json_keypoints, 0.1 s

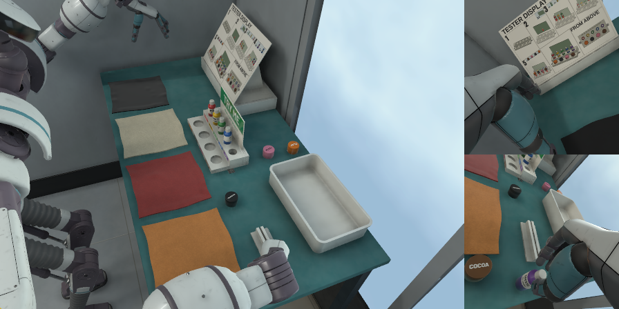R 635 -572 95, 10 -7 -99, 59 81 0, 27, tips 22 35 153, 30 82 155, 6 82 154. L 584 572 239, 0 0 -100, -100 0 0, 119, tips 21 13 152, 30 -130 154, 6 -130 154. Base. Camera 347 -915 968, 29 65 -70, 93 -37 4
{"right": {"points": [623.1, -563.5, 214.6, 620.8, -591.1, 95.5, 648.6, -553.2, 95.4], "thumb": [21.6, 34.7, 153.4], "index": [30.2, 82.0, 155.0], "middle": [5.7, 82.1, 154.2]}, "left": {"points": [584.2, 572.4, 358.6, 514.7, 572.4, 238.6, 653.7, 572.4, 238.6], "thumb": [21.4, 13.5, 151.9], "index": [29.9, -129.6, 153.6], "middle": [5.8, -130.1, 154.5]}, "base": [0.0, 0.0, 0.000]}

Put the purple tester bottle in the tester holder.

{"right": {"points": [623.0, -563.4, 211.6, 620.7, -591.4, 92.6, 648.8, -553.0, 92.5], "thumb": [21.7, 34.1, 153.5], "index": [30.1, 82.4, 155.1], "middle": [5.6, 82.0, 154.2]}, "left": {"points": [584.1, 572.3, 358.3, 514.5, 572.3, 238.4, 653.5, 572.3, 238.3]}, "base": [-0.1, -0.1, 0.000]}
